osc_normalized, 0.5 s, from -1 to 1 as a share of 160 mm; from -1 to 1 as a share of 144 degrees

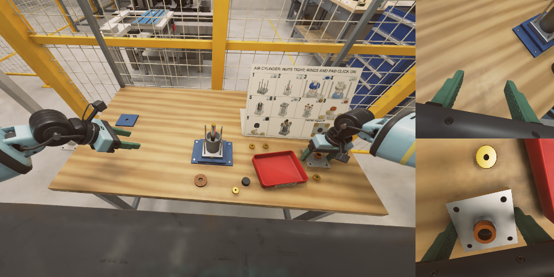R 483 -413 18, 0 0 -100, 1 100 0, 84. L 455 294 125, 45 -45 -77, -71 -71 0, 64. Base. Camera 133 4 558, 62 3 -78, 6 -100 0

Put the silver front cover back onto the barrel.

[0.003, 0.006, 0.118, 0.000, 0.001, 0.000, -0.34, 0.000, 0.000, 0.000, 0.000, 0.000, 0.000, -0.17, 0.000, 0.000, 0.000]
